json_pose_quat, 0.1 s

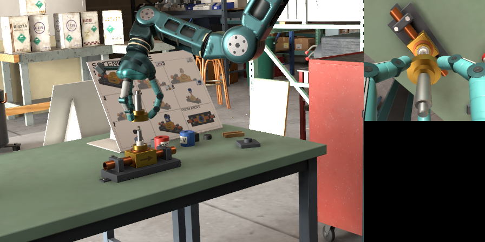R 508 145 156, 1 1 -100, 6 -100 -1, 45, tips 0 -31 152, 26 15 152, -28 16 152. Base. Camera -461 1349 444, 56 -81 -20, -83 -56 -5
{"arm": {"position": [0.508, 0.145, 0.156], "rotation": [0.004, -1.000, -0.030, -0.007], "gripper": 0.045, "thumb": [0.000, -0.031, 0.152], "index": [0.026, 0.015, 0.152], "middle": [-0.028, 0.016, 0.152]}, "base": [0.000, 0.000, 0.000]}

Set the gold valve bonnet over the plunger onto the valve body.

{"arm": {"position": [0.508, 0.147, 0.149], "rotation": [0.001, -0.999, -0.032, -0.002], "gripper": 0.030, "thumb": [0.000, -0.019, 0.148], "index": [0.011, 0.006, 0.145], "middle": [-0.010, 0.008, 0.145]}}
